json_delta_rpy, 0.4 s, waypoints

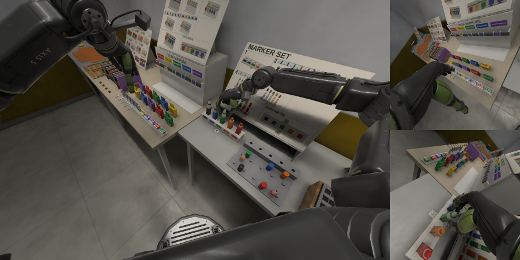R 532 -261 109, 0 -1 -100, 73 68 -1, 28, tips 15 25 124, 24 68 125, 6 68 125, -10 40 66, -21 39 59. L 555 98 300, 0 0 -100, -100 0 0, 96, tips 15 12 123, 21 -106 124, 4 -106 125, -13 -107 122, -28 -104 102. Base. Camera 99 -18 524, 64 -14 -75, -21 -98 0

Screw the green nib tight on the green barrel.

{"right": {"position": {"x": 0.0, "y": 0.2, "z": -0.1}, "rotation": {"roll": 0.3, "pitch": -0.2, "yaw": 42.0}, "thumb": {"thumb_x": 0.1, "thumb_y": 0.1, "thumb_z": 0.0}, "index": {"index_x": 0.1, "index_y": 0.7, "index_z": 0.0}, "middle": {"middle_x": 0.2, "middle_y": 0.3, "middle_z": 0.0}, "ring": {"ring_x": 0.0, "ring_y": 0.0, "ring_z": -0.4}, "little": {"little_x": -0.2, "little_y": 0.4, "little_z": -0.5}}}
